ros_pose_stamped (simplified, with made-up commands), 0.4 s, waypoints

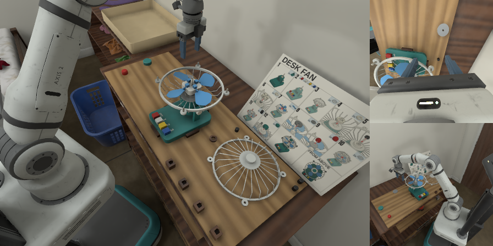R 675 -50 224, -1 0 -100, 99 -16 -1, 71. Base. Camera 54 -438 674, 53 34 -78, 57 -82 3
pose: {position: {x: 0.6746, y: -0.0503, z: 0.2240}, orientation: {x: -0.762, y: -0.648, z: 0.002, w: 0.002}}
gripper: {position: 0.0708}
base: {forward: 0.0000, left: 0.0000, turn_left: 0.000}

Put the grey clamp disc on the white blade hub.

pose: {position: {x: 0.7384, y: -0.0096, z: 0.1389}, orientation: {x: -0.724, y: -0.690, z: 0.003, w: 0.000}}
base: {forward: 0.0002, left: 0.0000, turn_left: -0.001}
